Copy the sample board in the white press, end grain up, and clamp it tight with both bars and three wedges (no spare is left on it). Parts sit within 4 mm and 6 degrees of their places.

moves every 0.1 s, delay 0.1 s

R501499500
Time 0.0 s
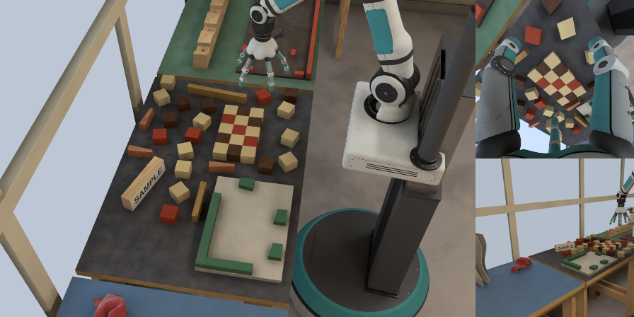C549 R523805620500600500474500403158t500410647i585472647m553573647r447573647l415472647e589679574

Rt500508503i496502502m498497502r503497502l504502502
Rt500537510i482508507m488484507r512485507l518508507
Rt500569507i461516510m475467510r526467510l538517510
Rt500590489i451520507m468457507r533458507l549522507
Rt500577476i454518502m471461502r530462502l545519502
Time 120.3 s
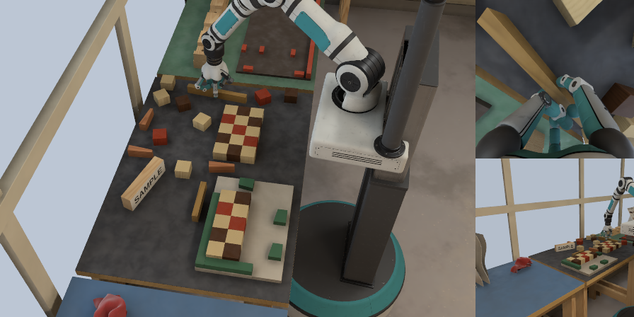C549 R480857653499600500404500528039t500528600i517495650m516522609r484522609l484496649e533717613

Rl508501497
Ri494500497
hold
hold
R501485499
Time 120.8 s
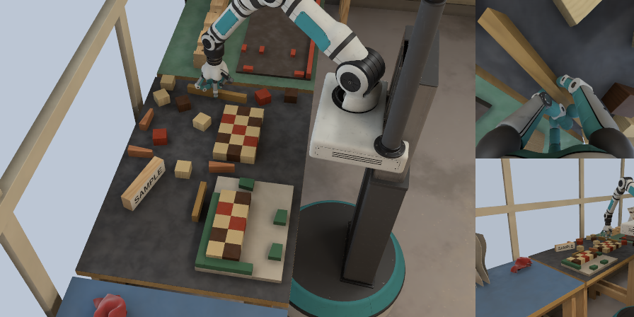C549 R480857654500600500404500528039t500528600i517495650m516522609r484522609l485496650e533717613

R501471499
R502465496500499500500
R504468489500497500500
R509477471500492500500
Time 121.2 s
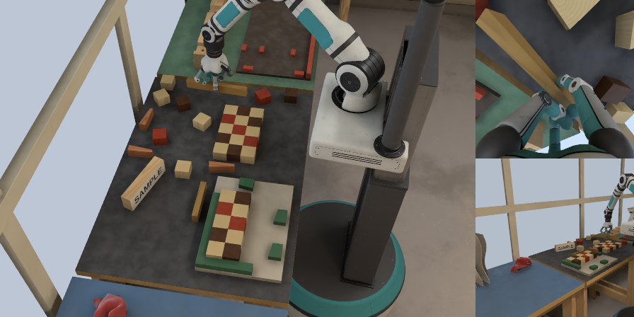C549 R480846652499600500404499526039t500528600i517495651m516522609r484522609l485496650e536710610

R513487453500487499500
R516494442500484499500
R517496439499482500500
R518497438499482500500
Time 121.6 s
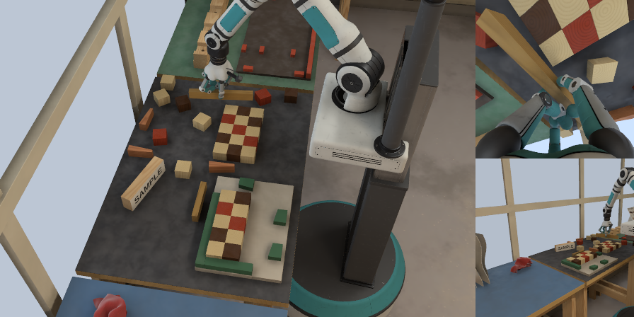C549 R485841635500600501400500510038t500528600i517495651m516522609r484522609l485496650e540699600

R518497439500482500500
R517497439500482500500
R517497439499482500500
R518498439499482499500
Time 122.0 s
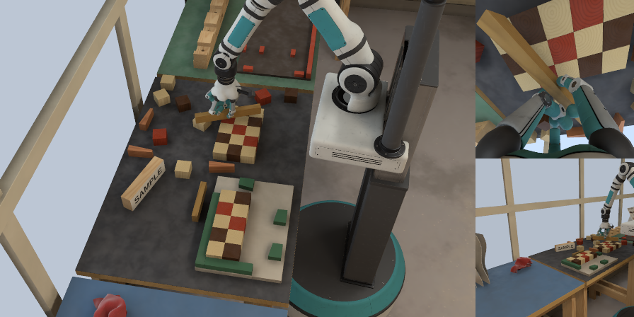C549 R492840607499600501402500482039t500528600i517495651m516522609r484522609l485496650e543691587

R518498439499483499500
R517497439499483500500
R517497439499482500500
R518497439499482500500
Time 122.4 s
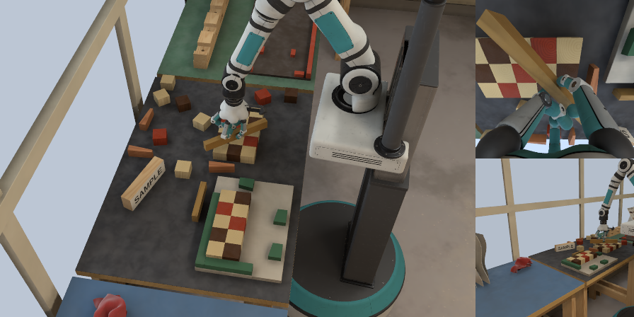C549 R500840577500600501411500454038t500528600i517495651m516522609r484522609l485496650e546686573

R518498439499482500500
R517498440499482500500
R517497440498482500500
R517497439498483500500
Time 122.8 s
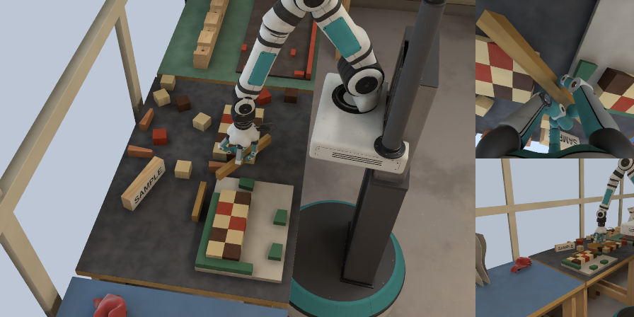C549 R507839550500600501428500431039t500528600i517495651m516522609r484522609l485496650e549684559

R517497439499483500500
R517497439499482499500
R517497439499482499500
R517497439499482500500
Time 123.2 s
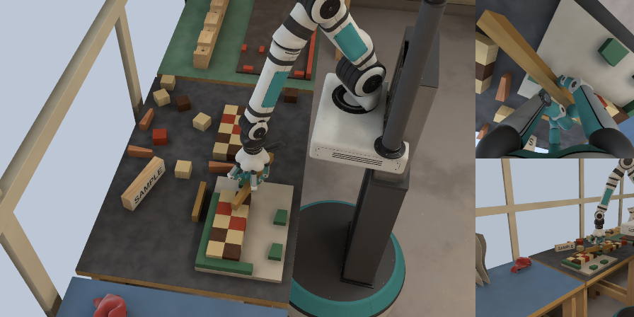C549 R514838523500600501449501414039t500528600i517495651m516522609r484522609l485496650e554684545

R517497438499482500500
R516498439498483499500
R515499443499484499500
R511504457499488500500
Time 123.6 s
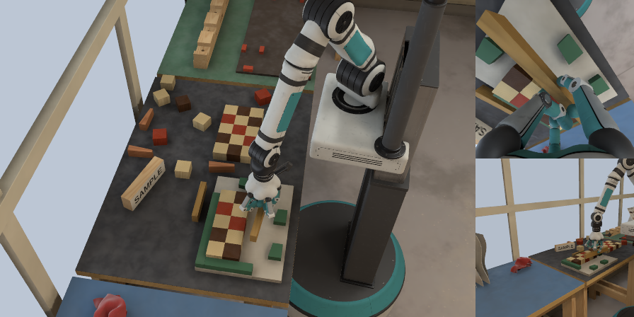C549 R521838496500600500473500404039t500528600i517495651m516522609r484522609l485496650e558686533

R507510474499492500500
R503507489
hold
R500499500
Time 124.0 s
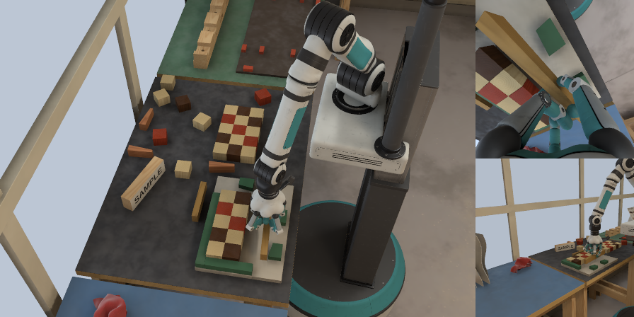C549 R524841486500600500483500401039t500528600i517495651m516522609r484522609l485496650e558690525

hold
R500501500
R500509501500502500500
R500518501500503500500
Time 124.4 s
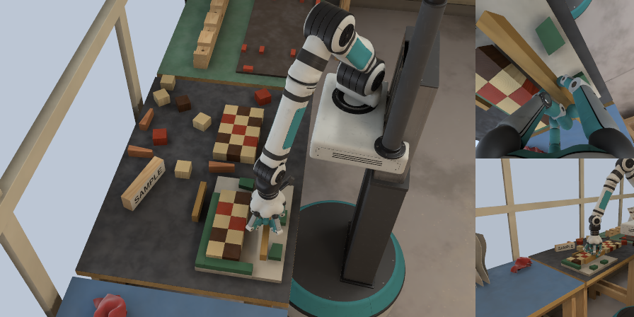C549 R523842485500600500483500402039t500528600i517495651m516522609r484522609l485496650e558690525

R500520500
R501518501
R501513501
R501509501
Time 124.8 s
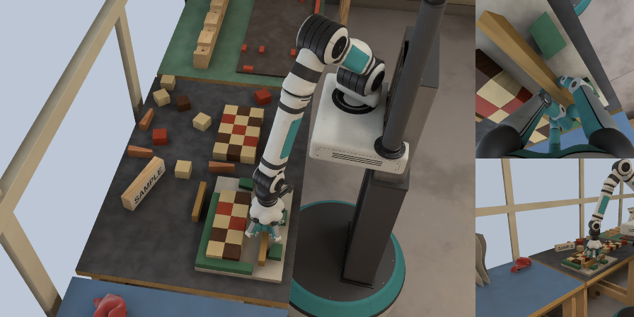C549 R523850486500600500480500402039t500528600i517495651m516522609r484522609l485496650e554695520

hold
hold
hold
R501499501
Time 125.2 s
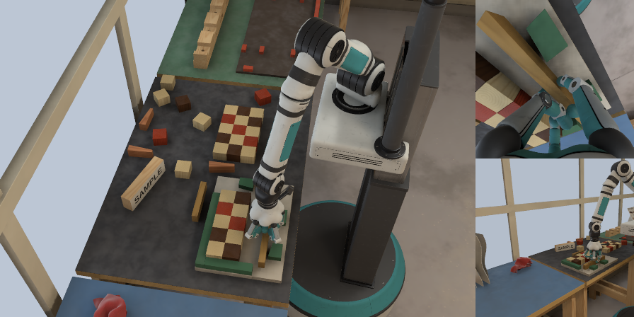C549 R523852485500600500480500402038t500528600i517495651m516522609r484522609l485496650e553697519

hold
hold
hold
R501499502
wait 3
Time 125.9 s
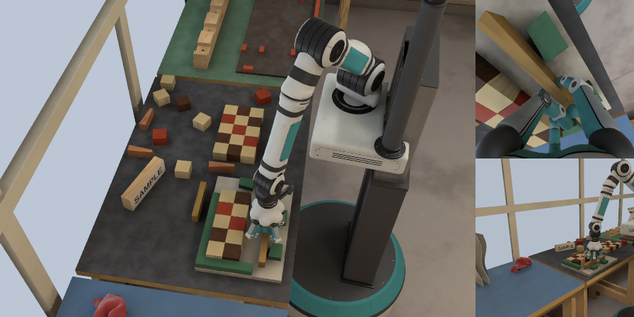C549 R524852486500600500480500402039t500528600i517495651m516522609r484522609l485496650e553697519

Ri506498500l494498500
Rt500500499
hold
Ri506498500l494498500
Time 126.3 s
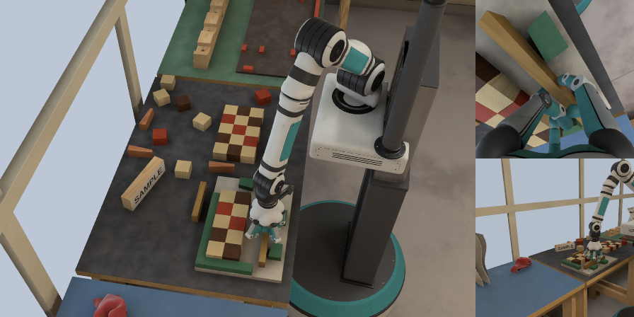C549 R524852486500600500480500402039t500528600i522494650m516522609r484522609l481495650e553697519

Rt500500501i505498500l494498500
Ri505498500l495498500
Ri505498499l495498500
Ri505498499l495498499
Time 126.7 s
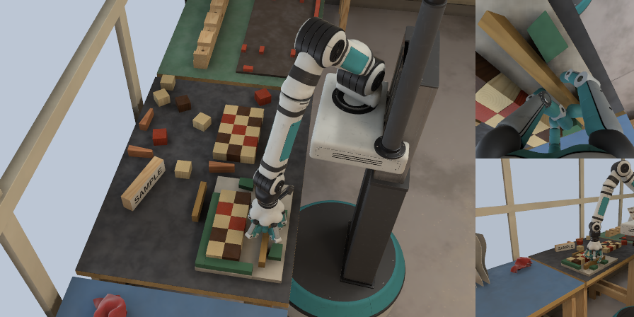C549 R524852486500600500480500402039t500528600i527492650m516522609r484522609l476493650e553697519

Ri505498499l495498499
Rt500500499i505498499l495498499
Ri505498499l495498499
Ri505498499l495498499
